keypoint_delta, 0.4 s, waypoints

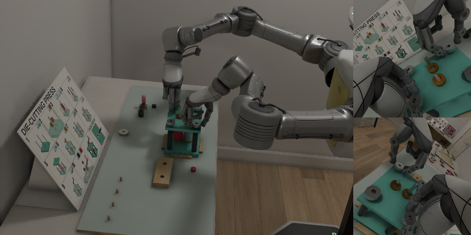R 35 815 1461, 0 100 0, -6 0 -100, 26, tips 15 29 134, 25 72 135, 7 72 135, -11 43 72. L 111 815 1335, 0 100 1, 100 0 5, 27, tips 15 -29 134, 26 -72 135, 7 -72 136, -11 -43 71. Base. Camera 958, 3 51 86, 100 -5 0

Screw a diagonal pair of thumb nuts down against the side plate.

R500501500507499479494499520t500508499i499495499m500495499r500500498 L499500501482500489520500507t500500500i500507500m500503499r500500500 B500500500
